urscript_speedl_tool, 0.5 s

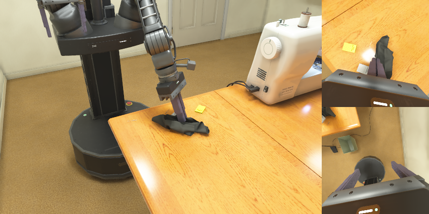R -337 289 898, 0 100 0, -91 0 -42, 110. L 67 519 684, 30 94 -16, -45 0 -89, 2. Camera 541, -1 57 82, 100 1 0

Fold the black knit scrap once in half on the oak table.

speedl(in_tool([0.000, 0.000, 0.000, 0.00, 0.00, 0.00]), a=5) # right
rq_move(0) # right
speedl(in_tool([0.029, 0.023, -0.082, -0.04, 0.07, 0.07]), a=5) # left
rq_move(255) # left
